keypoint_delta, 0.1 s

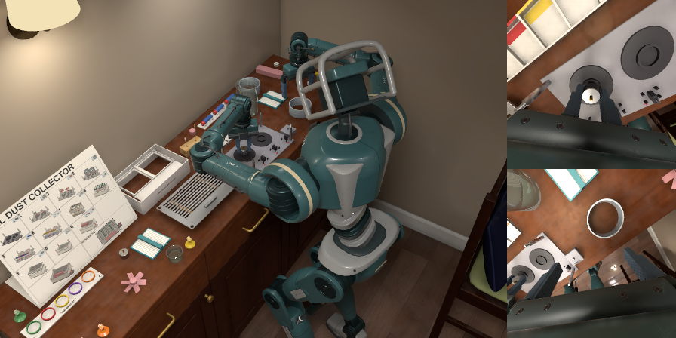R 129 1204 1677, 0 100 -1, 87 1 48, 110. L -83 1318 1474, 0 100 0, 99 0 13, 29. Base. Camera 1359, -2 70 72, 100 4 0

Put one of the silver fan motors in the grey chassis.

R500500500 L500505500472500496528500504 B500500500
